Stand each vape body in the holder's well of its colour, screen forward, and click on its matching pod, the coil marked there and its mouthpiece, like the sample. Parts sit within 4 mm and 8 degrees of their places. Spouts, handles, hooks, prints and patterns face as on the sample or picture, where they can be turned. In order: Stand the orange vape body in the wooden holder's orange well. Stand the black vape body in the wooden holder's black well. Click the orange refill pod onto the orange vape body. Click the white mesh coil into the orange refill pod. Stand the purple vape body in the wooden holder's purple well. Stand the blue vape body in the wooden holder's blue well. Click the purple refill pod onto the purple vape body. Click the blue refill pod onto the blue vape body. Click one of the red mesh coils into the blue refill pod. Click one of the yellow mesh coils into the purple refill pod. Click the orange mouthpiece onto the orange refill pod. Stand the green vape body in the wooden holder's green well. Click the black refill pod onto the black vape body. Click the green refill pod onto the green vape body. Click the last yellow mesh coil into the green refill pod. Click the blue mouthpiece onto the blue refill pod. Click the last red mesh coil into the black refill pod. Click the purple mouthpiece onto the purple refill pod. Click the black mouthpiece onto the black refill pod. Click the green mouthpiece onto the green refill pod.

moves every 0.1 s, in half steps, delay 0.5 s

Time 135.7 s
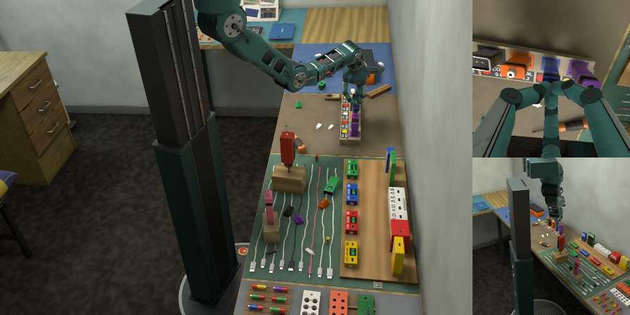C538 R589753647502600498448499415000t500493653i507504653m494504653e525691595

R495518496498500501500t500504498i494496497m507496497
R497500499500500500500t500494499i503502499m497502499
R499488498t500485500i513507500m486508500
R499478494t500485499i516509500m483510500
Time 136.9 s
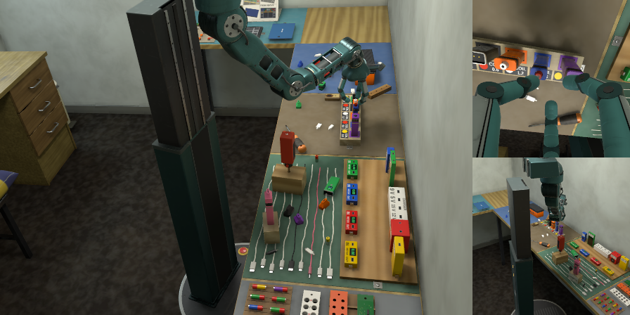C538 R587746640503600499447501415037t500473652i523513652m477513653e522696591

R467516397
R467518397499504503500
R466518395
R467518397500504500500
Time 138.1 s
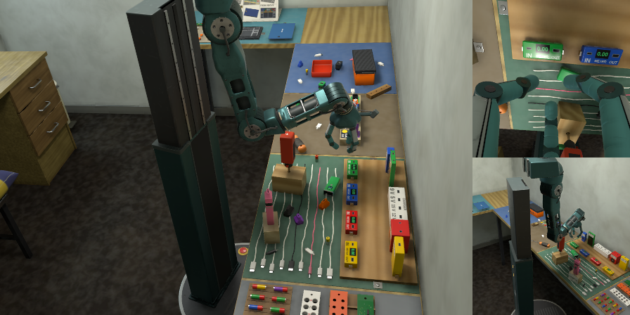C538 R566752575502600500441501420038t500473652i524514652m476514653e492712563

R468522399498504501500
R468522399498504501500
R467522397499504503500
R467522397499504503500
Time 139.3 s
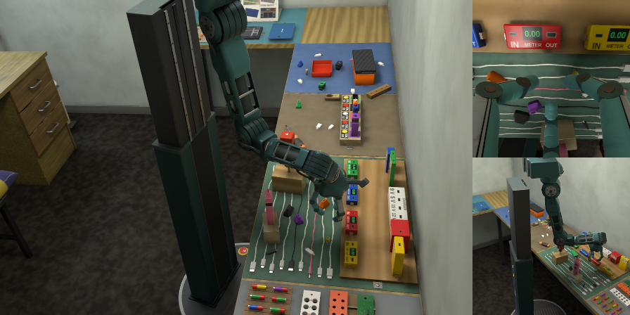C538 R545765511501600501435501424038t500473652i524514652m476514653e491711549

hold
R498512501t500502500i498499500m503498500
R498526501498500501500t500504500i496498500m505497500
R498532501t500504500
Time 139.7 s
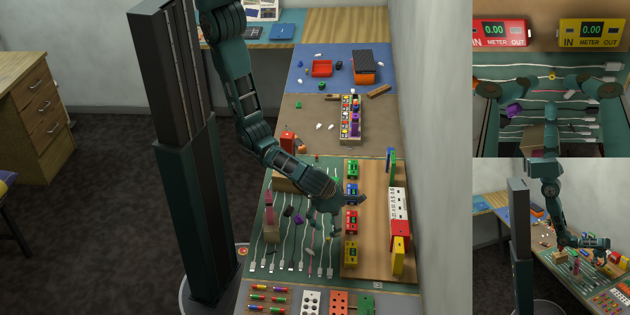C538 R542769502500600501434501425038t500473652i524514652m476514653e493709543

R501532502t500504500i496498500m505497500
R500532500t500504500i496498500m505497500
R500530500t500504500i496498500m505497500
R500522500t500504500i496498500m505497500
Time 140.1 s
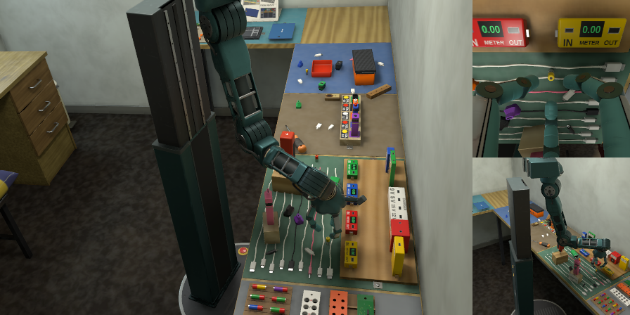C538 R542771502500600500434500425036t500474652i523513652m477513653e493709543

R500514500t500504500i496498500m505497500
R500508500t500504500i496498500m505497499
Rt500504500i496498500m505497499
Rt500504500i496498500m505497500
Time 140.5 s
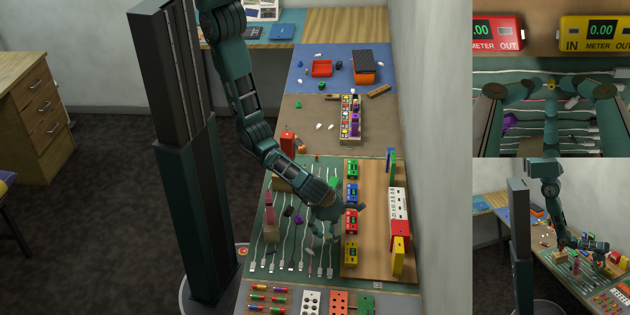C538 R542778502500600500434500425023t500480652i518510652m484509653e493709543

Rt500504500i496497500
Rt500501500i499499500m501500500
Rt500506497i492495495m508495494
Rt500512494i484491490m515491489
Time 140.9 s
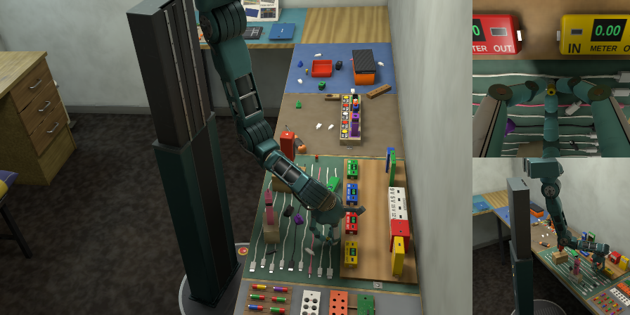C538 R542780502500600499434499425013t500484652i514508652m489506652e493709542

Rt500515491i480488486m520489486
Rm518490487
R500490500
R501478502
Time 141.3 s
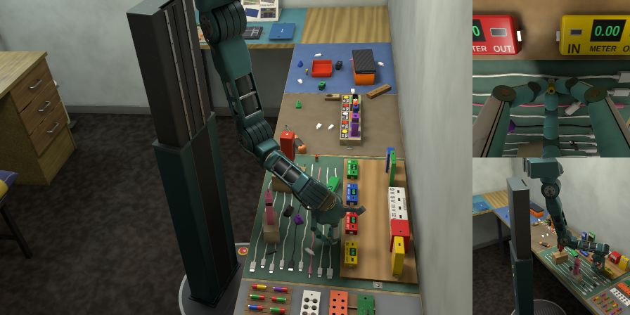C538 R542780502500600499434499425009t500486653i512507653m491505653e493709542

R505464513m517490488
R511456531
R519454558500498500500
R528460581501496502500
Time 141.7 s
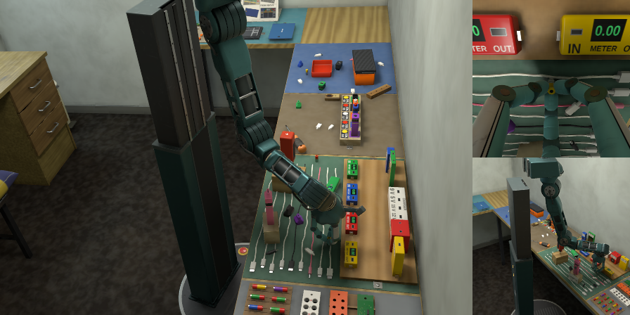C538 R542780502500600499434499425005t500488651i511506652m493504651e493709542

R531464595501496502500
R535468598502496499500
R534472600502496499500
R534474600502496499500
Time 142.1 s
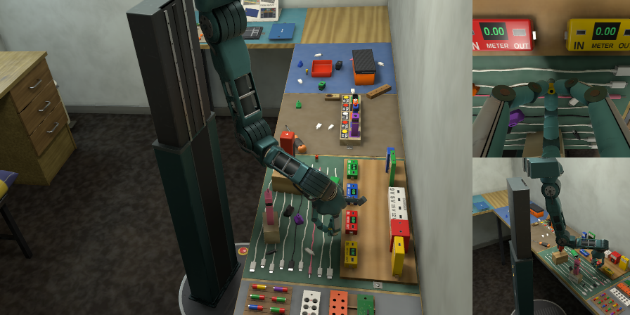C538 R543772506500600499434499425005t500488651i511506652m493504651e492710545

R534474600
R535474602502496499500
R535476602
R535476602500496500500
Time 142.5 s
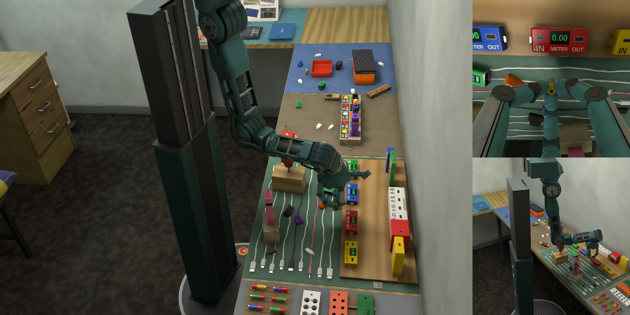C538 R551764529499600499437499422005t500488651i511506652m493504651e488712556

R536476599502496499500
R537476601502496499500
R534478600502496499500
R535478602502496499500
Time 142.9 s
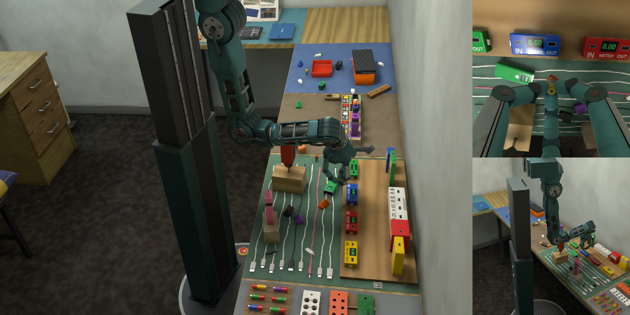C538 R557760548499600499439499421005t500488651i511506652m493504651e487712559

R535478602502496499500
R535476602502496499500
R535478602500496500500
R537478601500496500500
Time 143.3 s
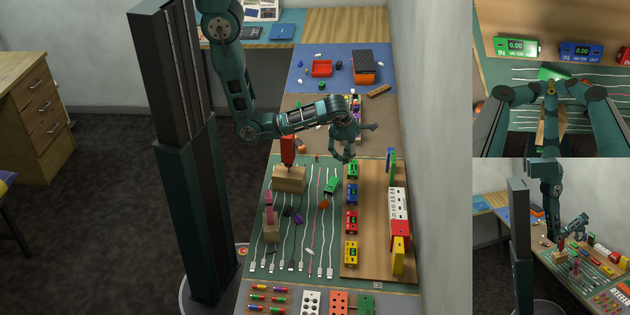C538 R565754571499600499441499419005t500488651i511506652m493504651e491712562

R535478602502496499500
R535478602502496499500
R534480600502496499500
R533482599502496499500
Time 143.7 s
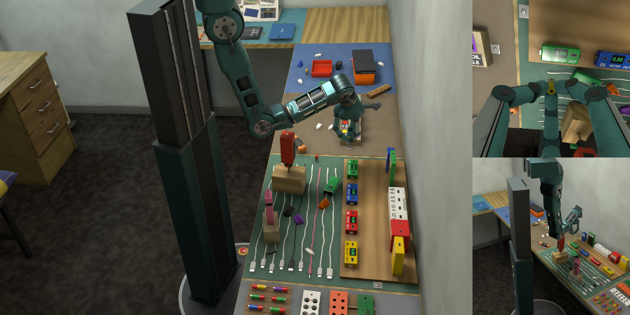C538 R572750590499600499443499418005t500488651i511506652m493504651e498710565

R530486589
R526490575502498499500
R518498552502498499500
R510506529
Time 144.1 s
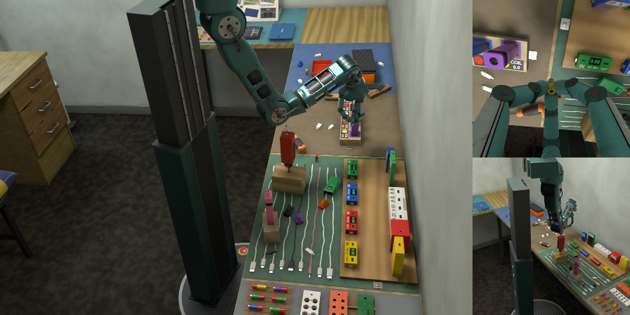C538 R579746612499600499446499416005t500488651i511506652m493504651e509706573

R503506510
hold
Ri481488487m516491489
R500500500i481488487
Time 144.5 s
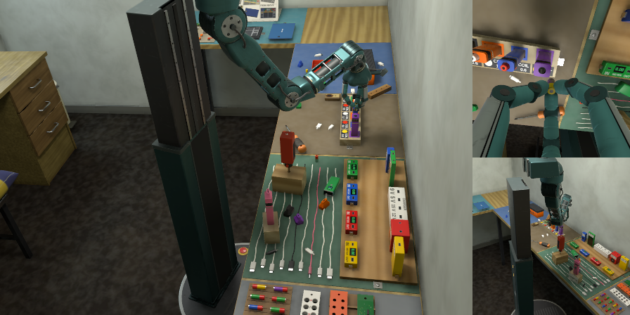C538 R586743630499600499448499415005t500488651i511506652m493504651e520699584

Ri481488487
R498510501498498497500i481487487
R494518501498498492500i481487487
R494528501498500492500i481487487
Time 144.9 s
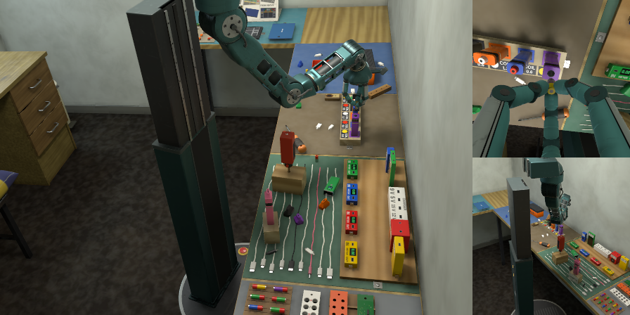C538 R586744632500600500448500415005t500488651i511506652m493504651e520699585

R497530499i481487487
R500528500499500498500i481487487
R500524500i481487487
R500524500i481487487
R499524498i481487487
